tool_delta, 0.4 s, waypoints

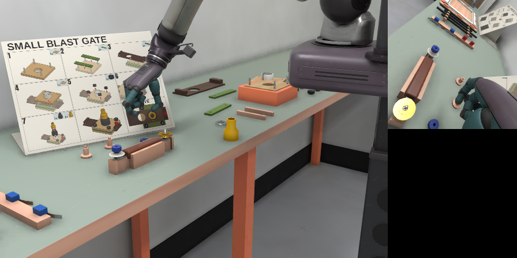R -132 365 1186, 0 100 0, -74 0 -67, 29, tips 16 16 107, 16 77 107, 6 44 74, -10 40 66, -21 39 60. Base. Camera 448, 0 32 95, 100 0 0

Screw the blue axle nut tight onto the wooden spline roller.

R500500500500500500515t501488513i502515515m499511529r500500500l500500500 B500500500
